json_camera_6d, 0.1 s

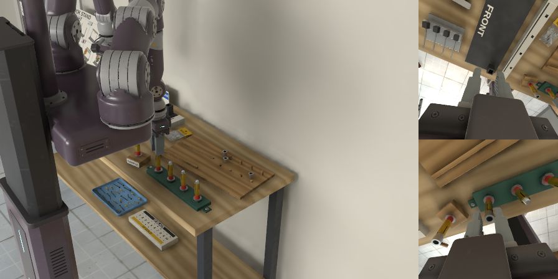R -170 31 1693, -1 86 52, 50 45 -74, 24. L -352 -237 1882, 0 86 51, 83 29 -47, 27. Base. Camera 1749, 0 -86 -52
{"right": {"position": [-0.170, 0.031, 1.693], "rotation": [0.867, -0.251, 0.430, 0.498, 0.450, -0.741], "gripper": 0.024}, "left": {"position": [-0.352, -0.237, 1.882], "rotation": [0.552, -0.426, 0.717, 0.834, 0.285, -0.473], "gripper": 0.027}, "base": [0.000, 0.000, 0.000]}

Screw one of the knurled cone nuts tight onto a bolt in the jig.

{"right": {"position": [-0.169, 0.031, 1.692], "rotation": [0.547, -0.430, 0.718, 0.837, 0.290, -0.464], "gripper": 0.024}, "left": {"position": [-0.352, -0.237, 1.882], "rotation": [0.552, -0.426, 0.717, 0.834, 0.285, -0.473], "gripper": 0.027}, "base": [0.000, 0.000, 0.000]}
